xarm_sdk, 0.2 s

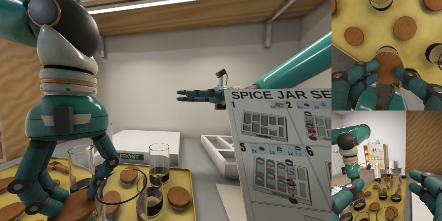R 516 -123 259, 1 100 1, 100 -1 0, 72, tips 0 -45 145, 12 44 147, -12 44 147. L 363 98 99, 0 2 -100, 30 -95 -2, 24, tips 0 21 145, 12 -20 147, -12 -21 146. Base. Camera 187 -13 237, 99 -14 -8, -14 -99 0
right.set_servo_cartesian([516.1, -122.6, 258.8, -27.7, -89.6, -62.8])
right.set_gripper_position(486)
right.move_thumb(0.0, -45.3, 145.5)
right.move_index(11.5, 44.1, 146.9)
right.move_middle(-11.5, 43.9, 146.8)
left.set_servo_cartesian([363.1, 98.4, 99.4, -178.9, -0.2, 17.5])
left.set_gripper_position(165)
left.move_thumb(0.0, 21.1, 144.7)
left.move_index(11.5, -20.5, 146.5)
left.move_middle(-11.5, -20.5, 146.4)
base.move(0.0, 0.0, 0.0)

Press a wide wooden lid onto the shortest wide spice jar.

right.set_servo_cartesian([516.5, -123.1, 258.9, -30.1, -89.6, -60.3])
right.set_gripper_position(488)
right.move_thumb(0.0, -45.8, 145.4)
right.move_index(11.5, 44.5, 147.0)
right.move_middle(-11.5, 44.3, 146.8)
left.set_servo_cartesian([363.1, 98.5, 88.9, -178.7, -0.3, 17.5])
left.set_gripper_position(174)
left.move_thumb(0.0, 22.1, 145.1)
left.move_index(11.5, -20.9, 146.5)
left.move_middle(-11.5, -21.0, 146.3)
base.move(-0.1, -0.1, 0.0)
